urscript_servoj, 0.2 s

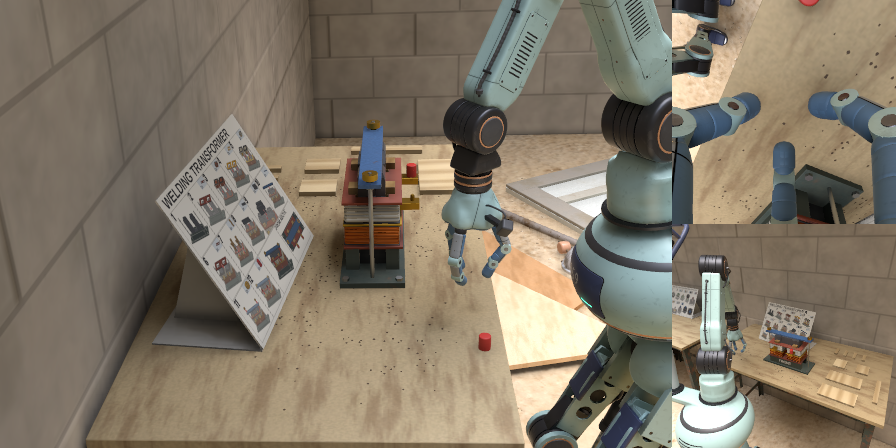R joints -22 12 130 -6 32 38, 322 133 101, 0 -1 -100, 98 -18 1, 40, tips 0 -28 146, 24 14 146, -24 14 146. Torso joints 289. Base. Camera 655 1386 802, -8 -90 -43, -99 11 -4
servoj([-0.3871, 0.2138, 2.2665, -0.1097, 0.5504, 0.6595])
rq_move(183)
set_thumb([0.000, -0.028, 0.146])
set_index([0.024, 0.014, 0.146])
set_middle([-0.024, 0.014, 0.146])
set_torso([0.289])
set_base([0.000, 0.000, 0.0000])

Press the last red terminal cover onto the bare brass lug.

servoj([-0.5165, 0.3154, 2.2182, -0.1262, 0.4973, 0.8052])
set_index([0.025, 0.014, 0.146])
